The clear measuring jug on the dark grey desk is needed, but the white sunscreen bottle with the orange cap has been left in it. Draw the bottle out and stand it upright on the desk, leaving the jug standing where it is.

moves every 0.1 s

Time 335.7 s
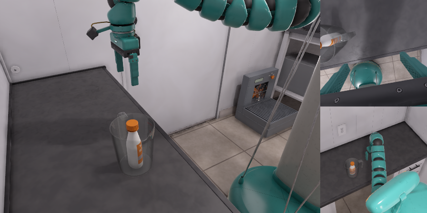C531 R476577410500600500453500588110e530519413

R501499500500500500460
R502499495500500500460
R503500489500500500460e502493488
R504501478e504485477
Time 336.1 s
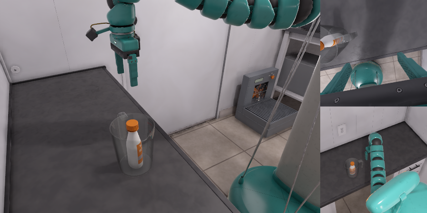C531 R476577407501600500453501588089e530518411

R505502465500500501460e506482469
R507503456499500503478
R509503451499500504500
R511504450498500504500
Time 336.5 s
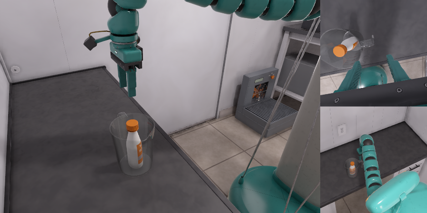C531 R478579388497600499453500588056e534513398

R513504450498500503500
R512505456498500503500
R510506463499500503500e512492477
R507507475499500503500
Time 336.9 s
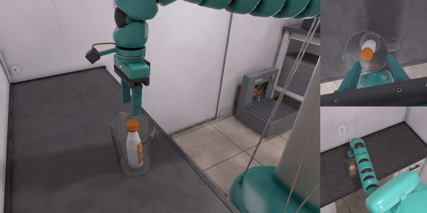C531 R482582371494600497453500588056e539513388

R505507486
R502504495
R501501498
hold
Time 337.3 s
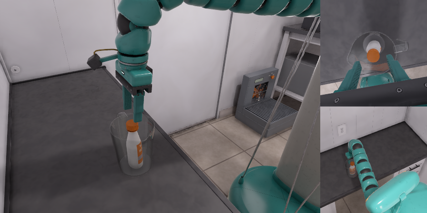C531 R483584368492600496453500588056e541513385

hold
hold
hold
R502499500
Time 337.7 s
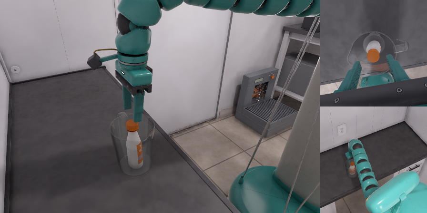C531 R483584368492600496453500588056e541513385

hold
R502498500
hold
hold
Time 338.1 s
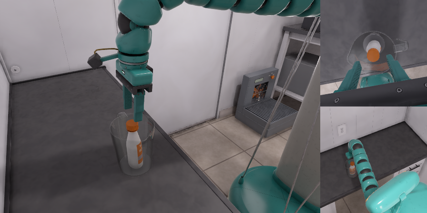C531 R483584368492600496453500588056e541513386

R501500500
R501506499
R500512499
R499520499
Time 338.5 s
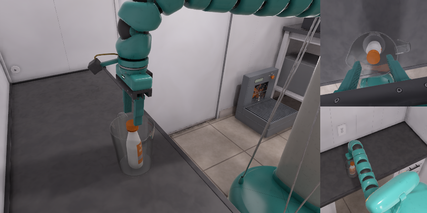C531 R482587368492600496453500588056e540514385

R499525499
R500521498
R500513499
hold
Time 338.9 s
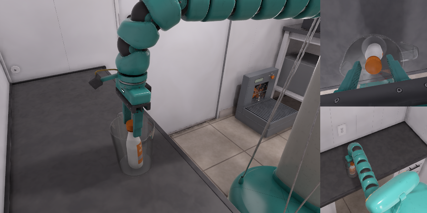C531 R482596368493600496453500588056e539518385

R502501500
hold
R501500500500500500460
R501499500500500500460
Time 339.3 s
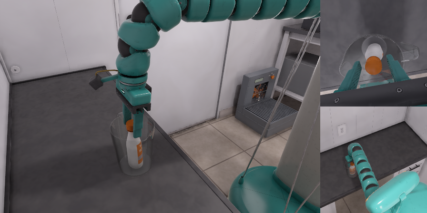C531 R482596368492600496453500588054e539518385

R501499500500500500460
R502499500500500500460
R502499500500500500490
R502499500500500500490
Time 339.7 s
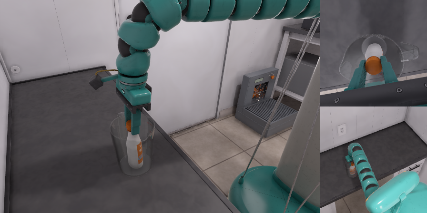C531 R482596368492600496453500588031e539518386

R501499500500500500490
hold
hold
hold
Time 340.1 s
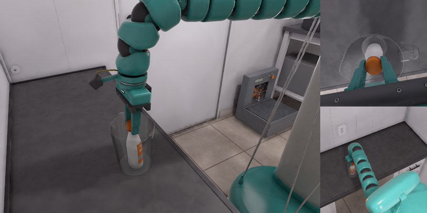C531 R482596368493600496453500588031e538518386

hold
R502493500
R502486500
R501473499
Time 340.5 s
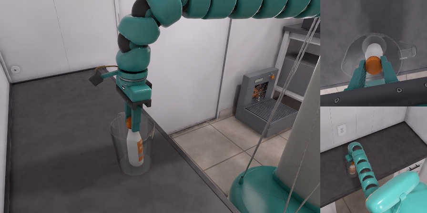C531 R482592368493600496453500588032e539517386

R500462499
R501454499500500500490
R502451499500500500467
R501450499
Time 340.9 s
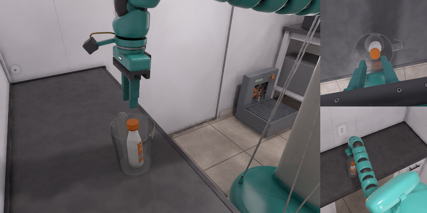C531 R482573368492600496453500588032e541509385

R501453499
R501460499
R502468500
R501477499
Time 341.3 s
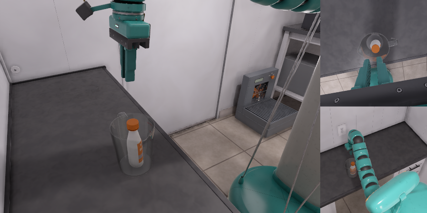C531 R482557367492600496453500588004e540501385

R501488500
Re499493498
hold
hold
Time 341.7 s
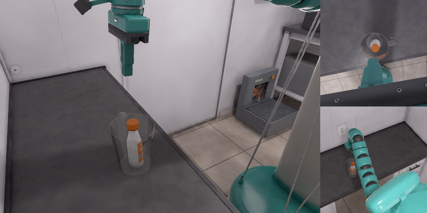C531 R482556368492600496453500588000e540498385

R502500500500500500540
R502505500500500500540
R503511501500500500540
R504522502500500500540
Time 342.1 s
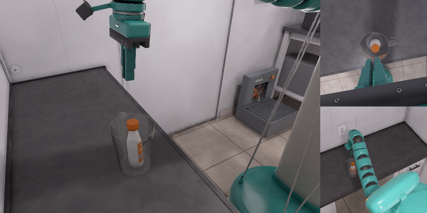C531 R482559368492600496453500588017e540500385

R504533503500500500540
R503540503500500501529
R503541503
R502536501
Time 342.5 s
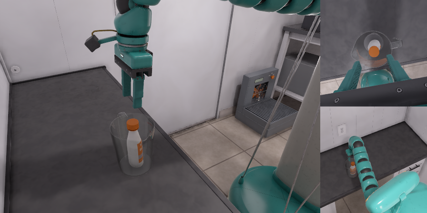C531 R483576369492600496453500588057e542508386

R502529501
R501519500
R501511499
hold
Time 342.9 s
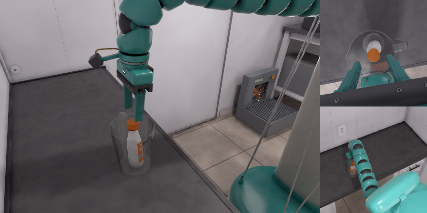C531 R483584369492600496453500588057e542513386

R501501500500500500500
hold
hold
hold
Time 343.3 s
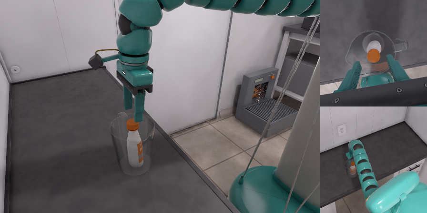C531 R483584369492600496453500588057e541513386

R500505499
R500512499
R499519500
R499522500
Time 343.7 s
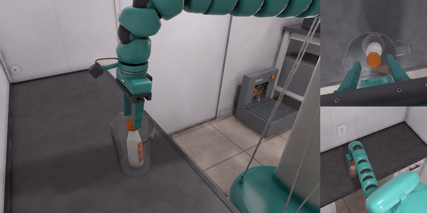C531 R482591369492600496453500588057e540515386

R500519499
R500512498
R500505499
R501501501
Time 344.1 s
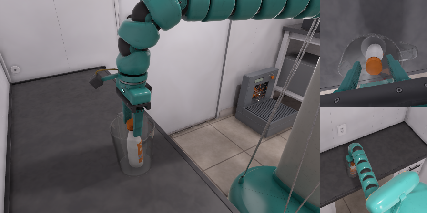C531 R482596368492600496453500588057e539518386

hold
R502499500500500500460
R502499500500500500460
R501499500500500500460
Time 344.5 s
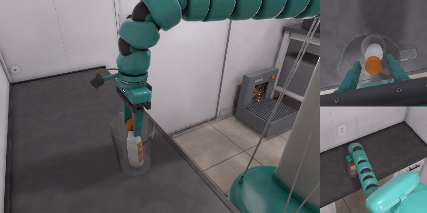C531 R482596369492600496453500588057e539518386

hold
R501499500500500500460
R502499500500500500467
hold
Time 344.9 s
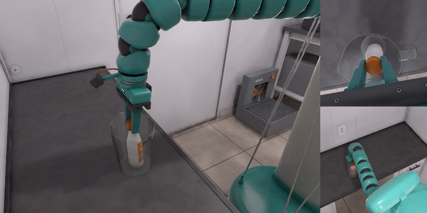C531 R482596369492600496453500588031e539518386

hold
hold
hold
R501493500
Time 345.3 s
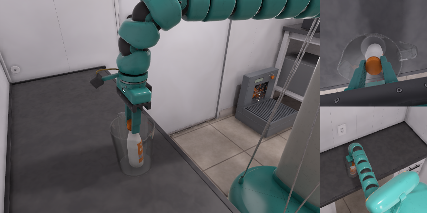C531 R482595369492600496453500588031e539518386

R501485500
R501473500
R501462499
R501454498
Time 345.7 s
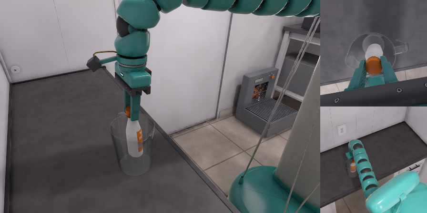C531 R482583369493600496453500588031e540513386

R501450499
R501449500
R501453499
R500459499
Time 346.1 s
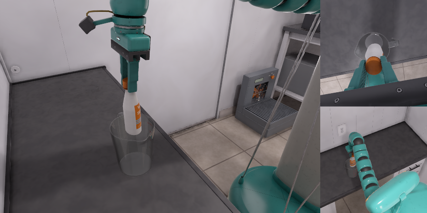C531 R482563369492600496453500588031e540504386

R501468500
R501477499
R501485500
R501492500
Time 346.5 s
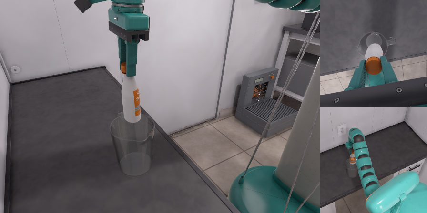C531 R482555369493600496453500588031e539499385

hold
hold
hold
R505499494
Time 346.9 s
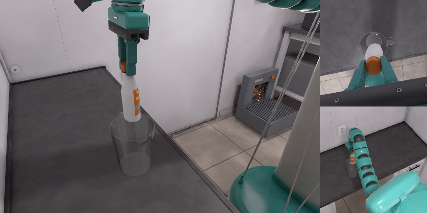C531 R482555368493600496453500589031e539499385

R509499486
R515498475
R519498466e513496480
R523501459
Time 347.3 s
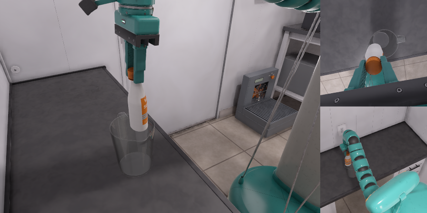C531 R488555357493600496453500588031e543498380

R525504455
R525512456
R523522461
R518534469
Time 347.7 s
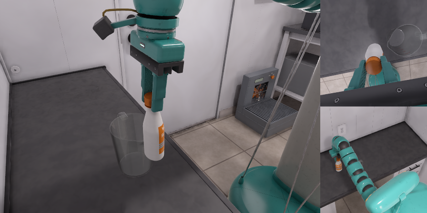C531 R497562339492600496453500588031e549500370

R514542476
R509547487
R505549494
R502546499
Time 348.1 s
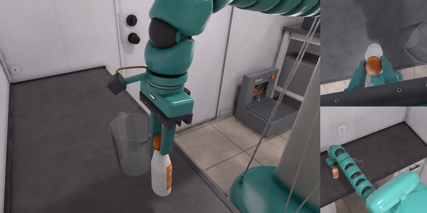C531 R500583333492600496453500588031e551510366

R501539501
R501530501e496512500
R501522502
R500513501
